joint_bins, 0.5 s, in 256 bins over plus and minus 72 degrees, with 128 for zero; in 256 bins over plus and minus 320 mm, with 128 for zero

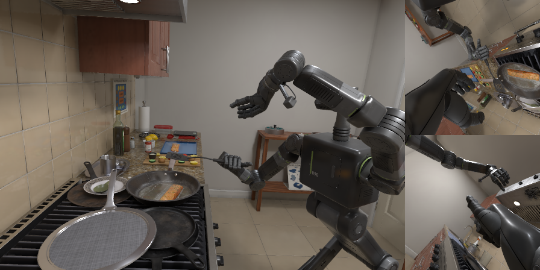R joints 24 32 -3 112 117 -55 -63, 452 -120 1030, 37 82 -44, 1 46 89, 0, tips 65 95 80, 23 47 56, 5 42 54, -12 40 51, -29 41 58. L joints 134 21 -93 57 -32 78 43, 542 -2 1324, 67 -62 -41, 73 46 50, 54, tips 15 -12 124, 21 -81 126, 4 -82 125, -13 -82 122, -28 -84 109. Torso joints 243. Base. Camera 973 719 1417, -38 -90 -22, -92 38 6

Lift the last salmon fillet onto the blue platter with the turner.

149 123 97 144 60 166 218 0 128 128 128 128 128 128 128 128 128 128 128 128 128 128 128 128 128 128 128 128 128 128 144 128 128 128 128 128 128 128 128 128 128 128 128 128 128 128 128 128 128 128
